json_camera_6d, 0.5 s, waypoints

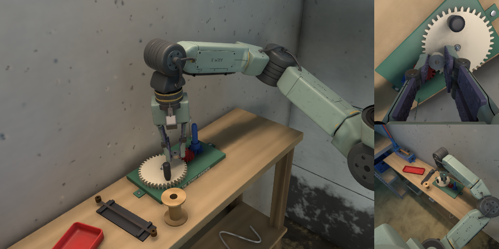R -30 65 801, 7 85 53, -100 9 -2, 22. Camera 552, -6 -85 -53
{"arm": {"position": [-0.030, 0.065, 0.801], "rotation": [0.068, 0.524, -0.849, -0.995, 0.093, -0.022], "gripper": 0.022}}

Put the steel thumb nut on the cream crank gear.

{"arm": {"position": [-0.063, 0.078, 0.798], "rotation": [0.250, 0.500, -0.829, -0.966, 0.183, -0.180], "gripper": 0.000}}
